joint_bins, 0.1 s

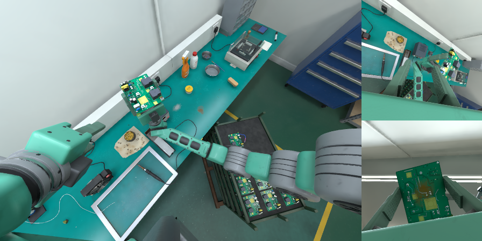R joints -17 -6 27 65 -17 96 -60, 498 -134 1261, 27 -13 95, 23 97 7, 99. L joints -18 -15 83 81 128 153 -28, 442 43 1313, 47 -35 -81, 6 -90 42, 51. Torso joints 404. Base. Camera 237 -42 1601, 24 -27 -93, -75 -66 0

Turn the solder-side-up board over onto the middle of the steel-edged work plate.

129 125 131 131 113 114 139 220 126 136 124 126 133 125 131 124 128 128 128 128
